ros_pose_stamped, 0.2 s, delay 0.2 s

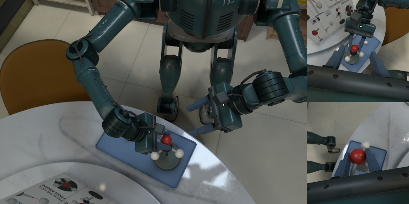R 534 -99 197, -9 60 -79, 99 15 0, 36. L 519 -26 346, 14 -73 -67, -98 -18 -1, 60. Base. Camera 787 -62 967, -45 -11 -89, -12 99 -6
right_pose: {position: {x: 0.5343, y: -0.0990, z: 0.1975}, orientation: {x: -0.617, y: -0.717, z: -0.210, w: 0.246}}
right_gripper: {position: 0.0357}
left_pose: {position: {x: 0.5190, y: -0.0265, z: 0.3455}, orientation: {x: 0.702, y: -0.585, z: 0.315, w: 0.258}}
left_gripper: {position: 0.0604}
base: {forward: 0.0000, left: 0.0000, turn_left: 0.000}

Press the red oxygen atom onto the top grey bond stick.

right_pose: {position: {x: 0.5338, y: -0.0980, z: 0.1864}, orientation: {x: -0.619, y: -0.717, z: -0.205, w: 0.246}}
right_gripper: {position: 0.0000}
left_pose: {position: {x: 0.5195, y: -0.0268, z: 0.3454}, orientation: {x: 0.702, y: -0.585, z: 0.314, w: 0.258}}
base: {forward: 0.0001, left: 0.0001, turn_left: 0.000}
